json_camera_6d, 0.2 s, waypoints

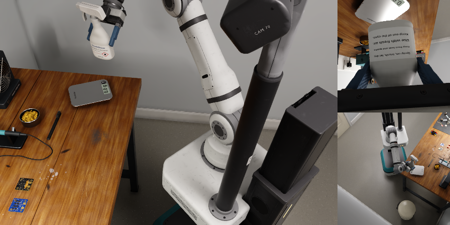R -250 -266 1161, -30 95 -6, 93 27 -23, 79. Camera 1736, 3 -69 -73
{"arm": {"position": [-0.250, -0.266, 1.161], "rotation": [0.203, 0.123, 0.971, 0.934, 0.275, -0.230], "gripper": 0.079}}

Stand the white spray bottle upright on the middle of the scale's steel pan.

{"arm": {"position": [-0.287, -0.229, 1.153], "rotation": [0.128, 0.187, 0.974, 0.963, 0.213, -0.167], "gripper": 0.071}}
